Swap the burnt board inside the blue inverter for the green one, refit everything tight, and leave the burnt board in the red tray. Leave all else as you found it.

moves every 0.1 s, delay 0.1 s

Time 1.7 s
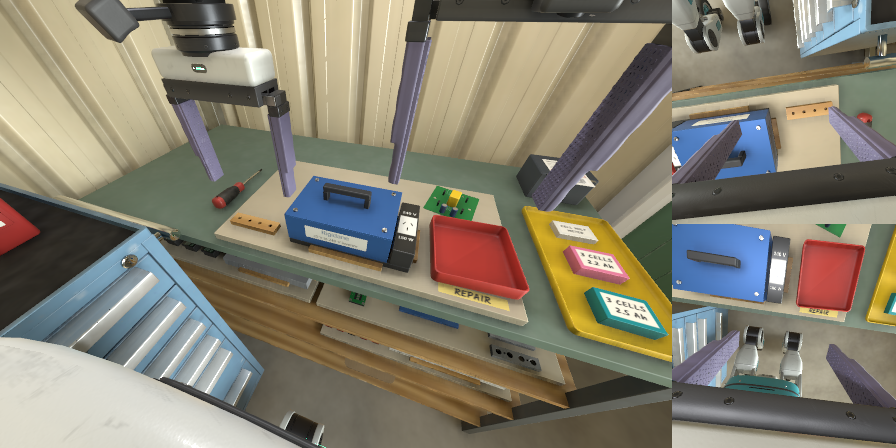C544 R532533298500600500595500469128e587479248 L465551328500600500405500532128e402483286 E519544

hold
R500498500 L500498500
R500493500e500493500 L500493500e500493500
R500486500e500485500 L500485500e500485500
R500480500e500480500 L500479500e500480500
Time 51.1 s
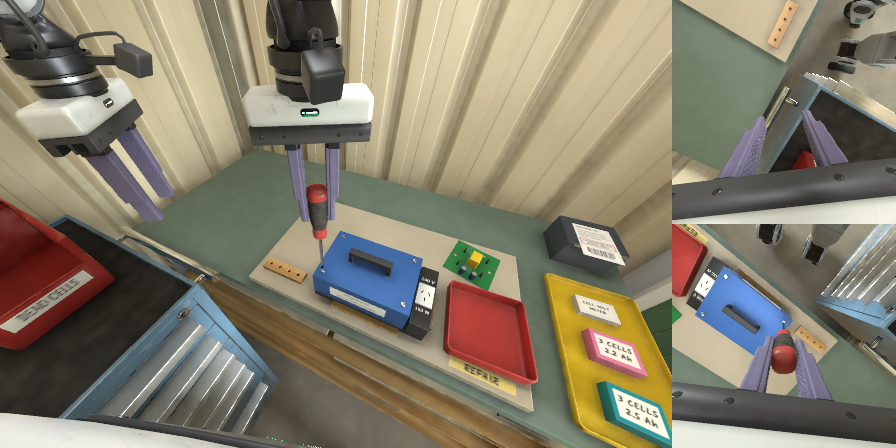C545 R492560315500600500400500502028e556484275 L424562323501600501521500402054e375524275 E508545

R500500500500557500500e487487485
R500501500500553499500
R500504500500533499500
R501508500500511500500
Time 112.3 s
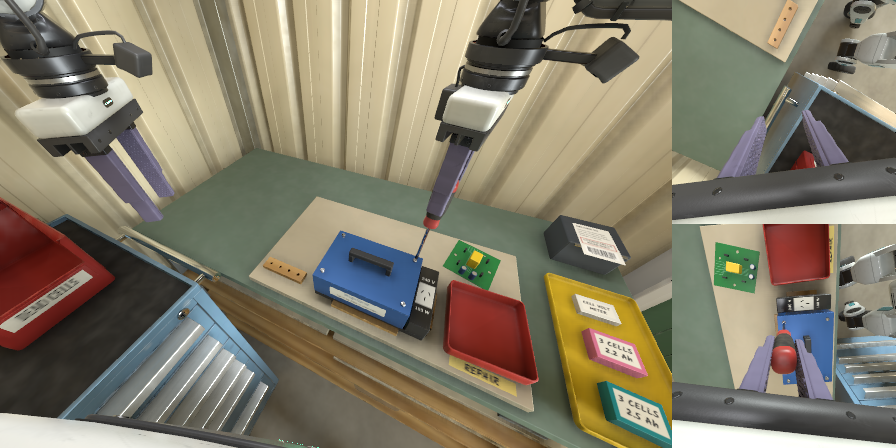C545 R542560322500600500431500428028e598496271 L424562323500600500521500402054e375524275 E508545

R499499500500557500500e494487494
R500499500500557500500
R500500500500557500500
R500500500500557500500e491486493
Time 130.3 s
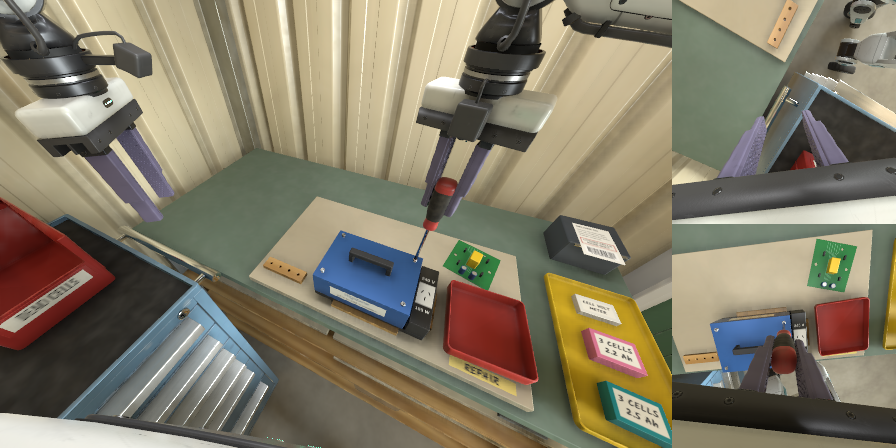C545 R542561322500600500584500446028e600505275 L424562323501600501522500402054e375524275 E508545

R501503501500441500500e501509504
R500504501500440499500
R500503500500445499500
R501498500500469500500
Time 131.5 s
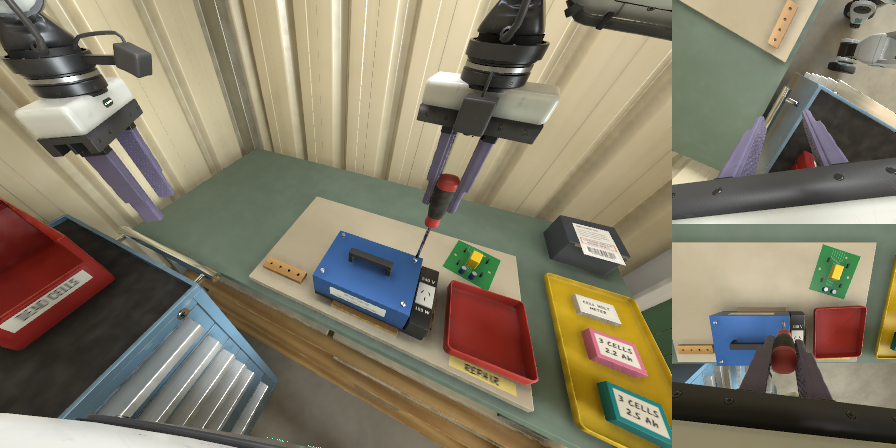C545 R542559322500600500577500436028e600505275 L424562323500600501522500402054e375524275 E508545

R500499499501557500500
R500500499501557500500e499489494
R500500500500557501500
R499499500500557501500
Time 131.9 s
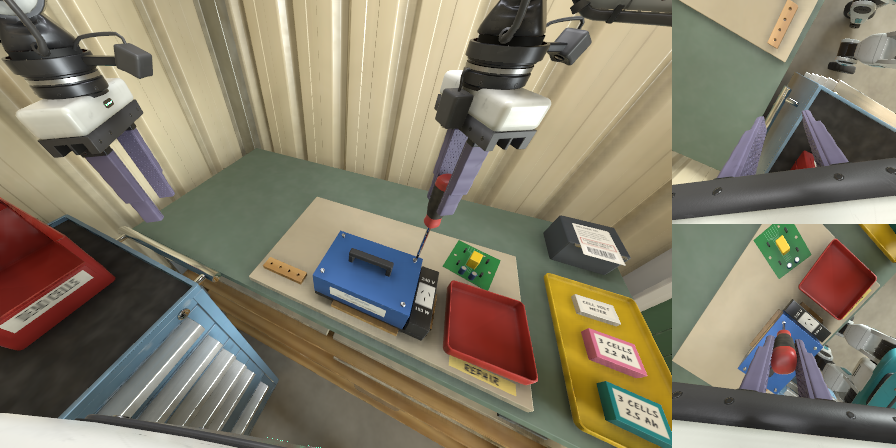C545 R542559322500600500501500400028e599500273 L424562323500600501521500402054e375524275 E508545

R499499500500558500500e495487494
R500500499500558500500
R500500500500557500500
R500500500500557500500
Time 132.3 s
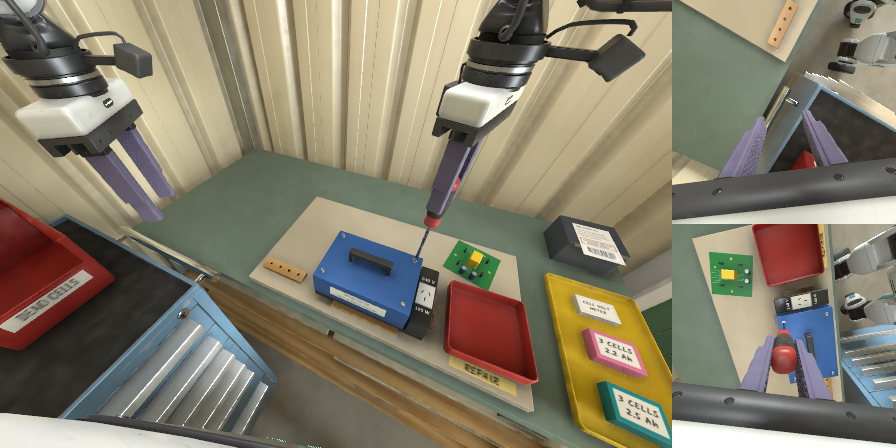C545 R542559322500600500423500436028e597495270 L424562323501600500522500402054e375524275 E508545

R500499500500557500500
R499499500500557500500
R500500500500557499500
R500500500500557499500
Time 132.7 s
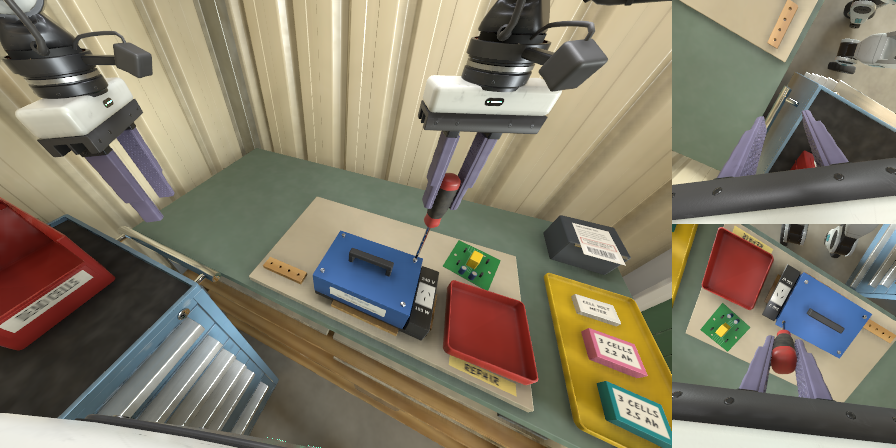C545 R542559322500600500402500518028e595490268 L424562323500600501522500402054e375524275 E508545

R500500500500557500500
R500499501500557500500e490485492
R500500500500553500500
R499505500500533500500
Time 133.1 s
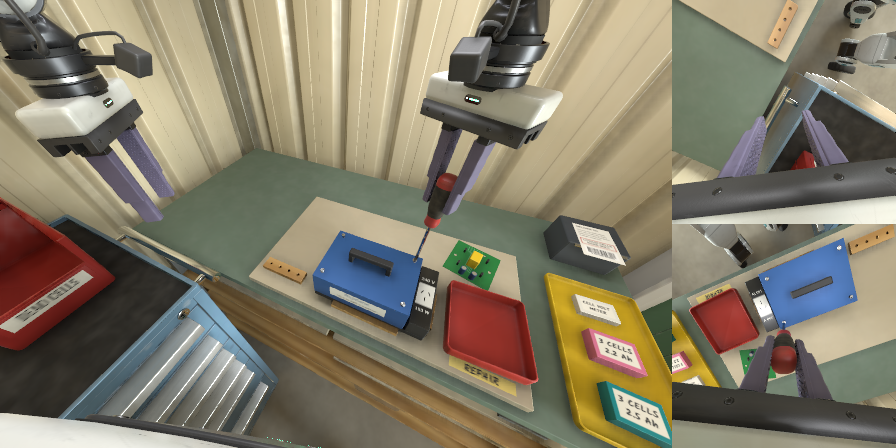C545 R542559322500600500459500591028e591483265 L424562323500600501521500402054e375524275 E508545

R500509500500511500500
R500507500
hold
hold
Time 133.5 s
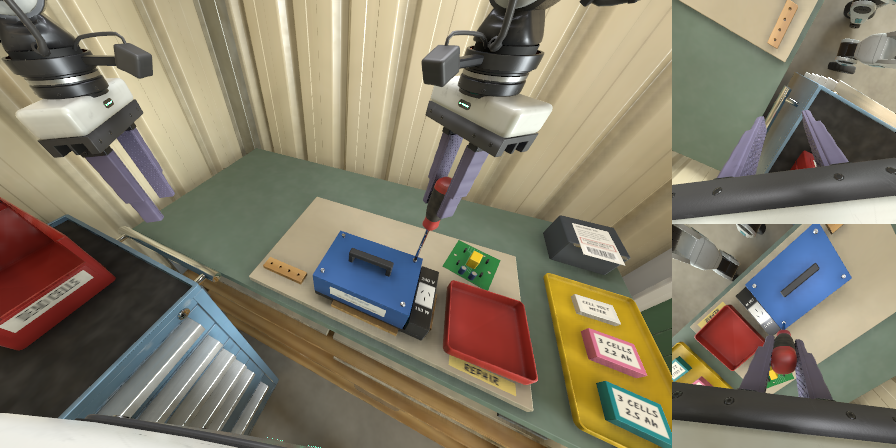C545 R542561322500600500468500595028e590483265 L424562323501600501521500402054e375524275 E508545

hold
hold
R500504500500475500500
R500504500500450500500
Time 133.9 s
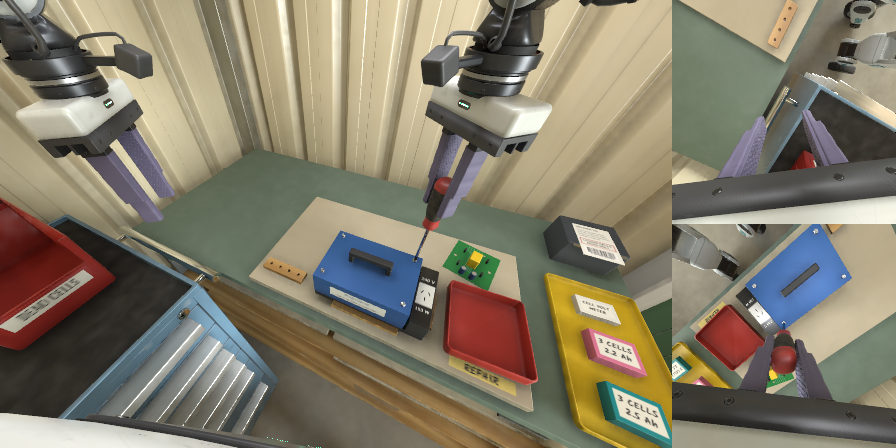C545 R542561322500600500464500593028e590483265 L424562323501600501521500402054e375524275 E508545

R501504500499442500500
R501504500499441500500e510515507
R501504500499441500500e509514506
R501504500499441500500e509514506
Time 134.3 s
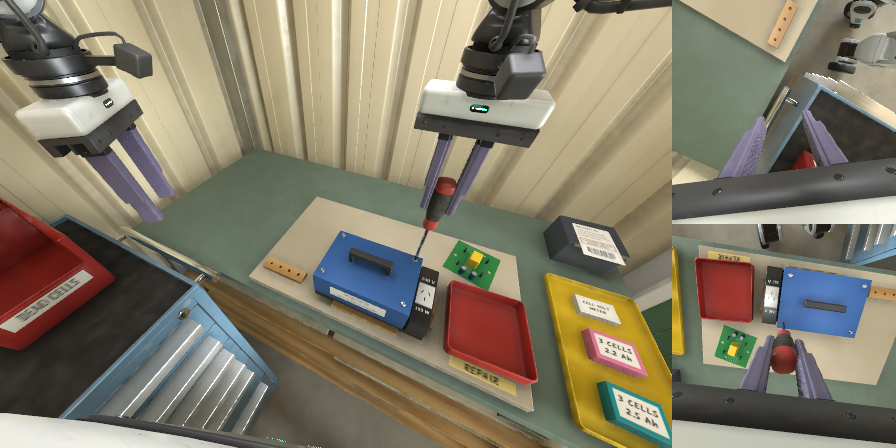C545 R542561322501600500405501532028e594489268 L424562323501600501522500402054e375524275 E508545

R502504500499441501500e509515506
R502504500499441500500e508515505
R501504500500441500500e507514506
R501504500500441500500e506514506
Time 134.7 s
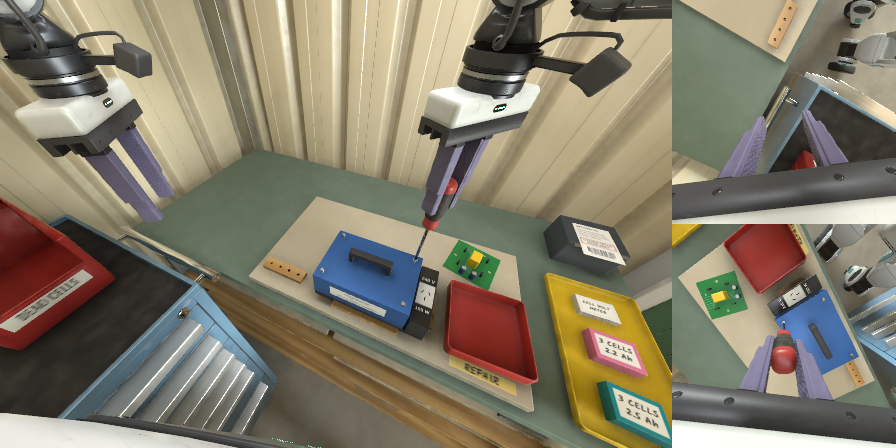C545 R542561322500600500415500447028e597494271 L424562323501600501522500402054e375524275 E508545

R501504500499440500500e505513506
R502504501499440500500e505513505
R502504500499441500500
R501504500499441500500
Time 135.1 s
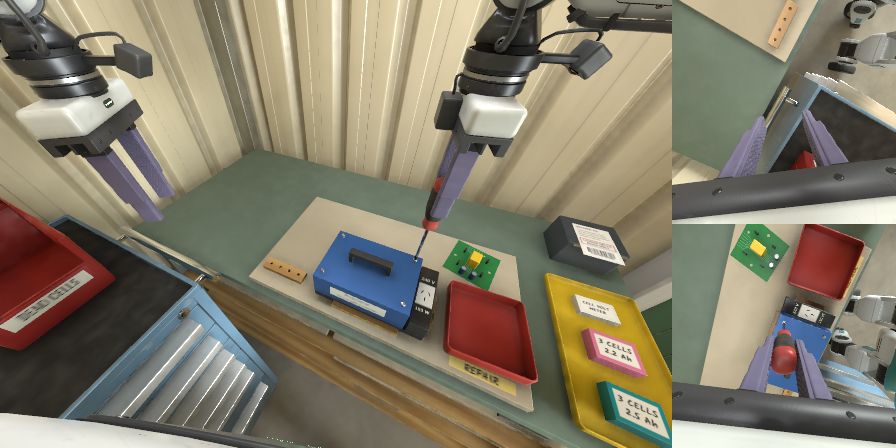C545 R542561322500600500489500401028e599499273 L424562323501600501521500402054e375524275 E508545

R501504500500441500500
R501504501499441500500e502511504
R501504501499441499500e501509504
R501504500500441499500e502510504
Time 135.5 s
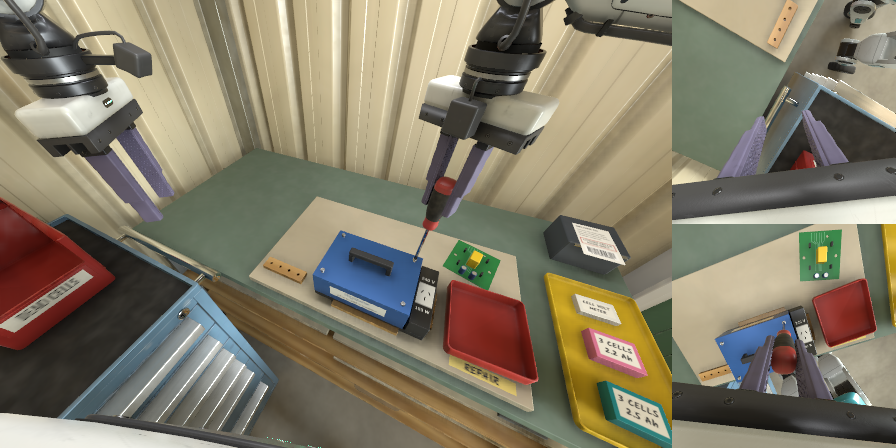C545 R542561322500600500570500428028e600504275 L424562323501600501522500402054e375524275 E508545

R501504500500441500500e502511504
R501503501499441500500e501511504
R501503501500440499500
R501503500500444499500
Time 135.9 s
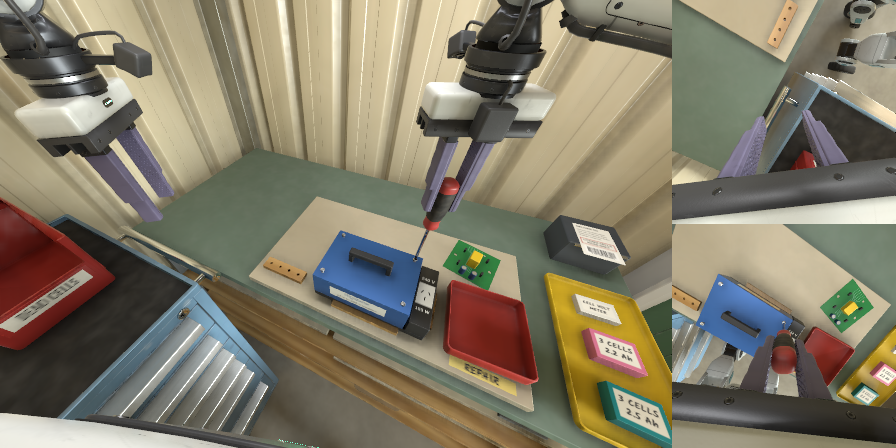C545 R542561322500600500600500509028e600508276 L424562323500600501522500402054e375524275 E508545

R501503500500466500500
R501503501500488500500
hold
hold
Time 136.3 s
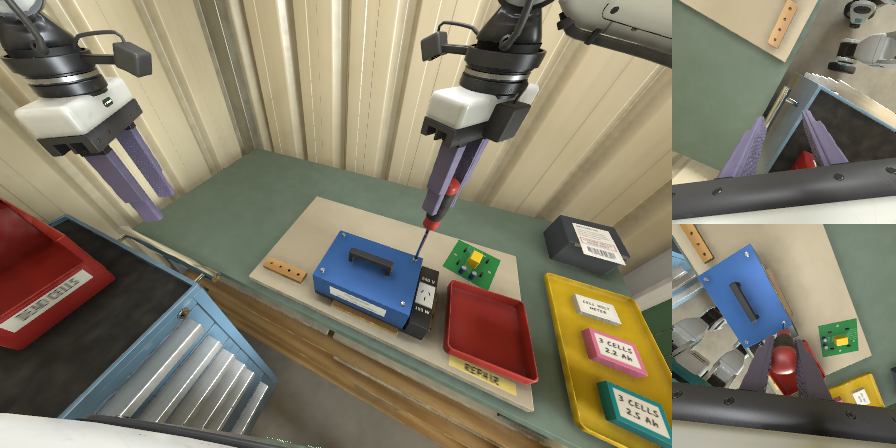C545 R542561322499600500587500549028e601511278 L424562323501600501522500402054e375524275 E508545

R501503500500504499500
R501501500500508500500
R501498500500506500500
R501494500500504500500
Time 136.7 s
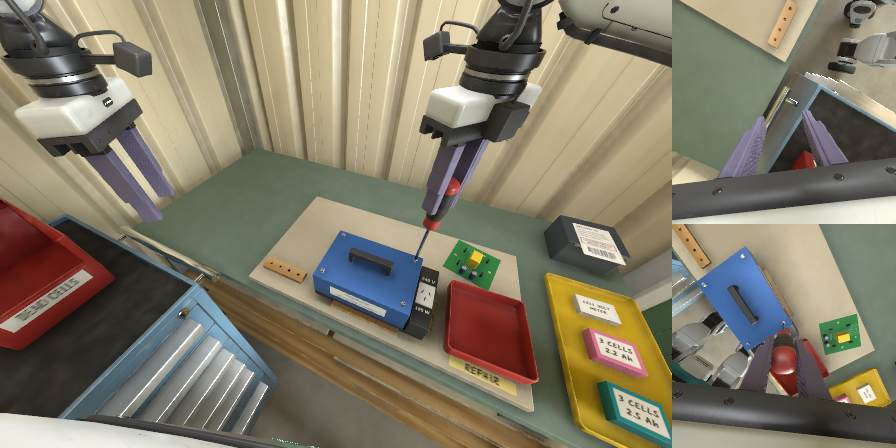C545 R542561322500600500591500542028e601511277 L424562323501600501521500402054e375524275 E508545

R499489499500509500500
R498487497500517500500e497488497
R498491496500524500500
R498496496500528500500
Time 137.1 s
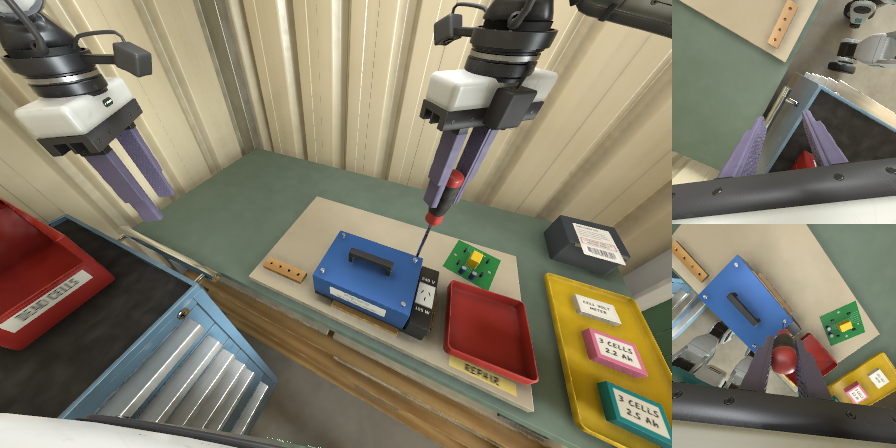C545 R542556321500600500597500524028e600508277 L424562323501600501521500402054e375524275 E508545

R498499495500533500500
R498499494500538500500
R497499493500540500500
R497500493500540500500e500490494
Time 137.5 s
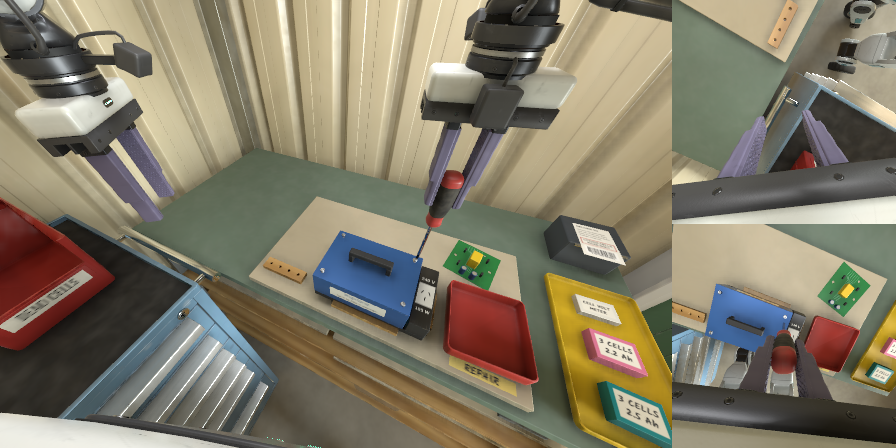C545 R541556319500600500596500471028e600505275 L424562323500600500521500402054e375524275 E508545

R497500493500541501500e500489494
R497500494500541501500e500491495
R497500494500541500500e499491495
R497500493500541500500e499491495
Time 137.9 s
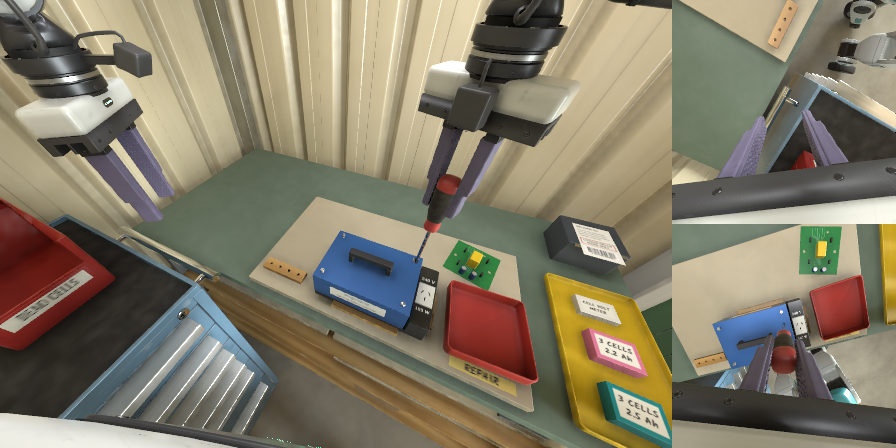C545 R539556316500600500560500420028e600501273 L424562323501600501521500402054e375524275 E508545

R497499493500540500500e499490494
R497499493500540501500e499490494
R497500493500541501500e498490494
R497500494500541500500
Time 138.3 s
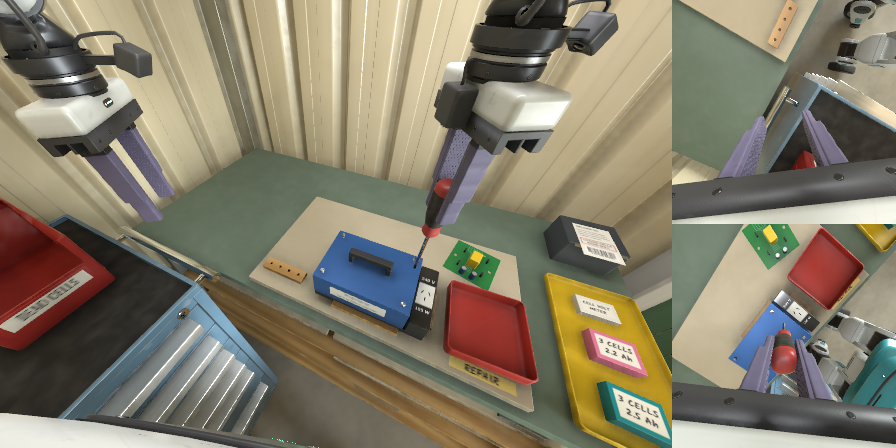C545 R538556313500600500503500400028e600497270 L424562323500600500521500402054e375524275 E508545

R497499494500541500500
R496499493500541500500
R497499493500541500500e496487492
R497500494500540500500e495486492
